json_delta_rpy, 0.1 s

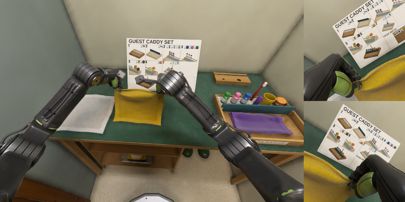R 563 -33 155, 19 12 -97, 98 -10 18, 2, tips 15 29 124, 21 47 124, 4 46 125, -12 47 121, -28 49 109. L 589 154 159, 15 -15 -98, -98 9 -17, 2, tips 16 -28 124, 23 -44 123, 4 -46 125, -13 -47 121, -28 -49 109. Base. Head 0 48. Camera 102 1 601, 67 0 -75, 0 -100 0

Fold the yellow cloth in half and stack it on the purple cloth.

{"right": {"position": {"x": -1.1, "y": -2.0, "z": 10.2}, "rotation": {"roll": 0.1, "pitch": -0.7, "yaw": 0.6}, "grip": 0.00}, "left": {"position": {"x": -2.8, "y": -1.6, "z": 10.6}, "rotation": {"roll": -0.3, "pitch": -0.7, "yaw": 0.4}, "grip": 0.00}}
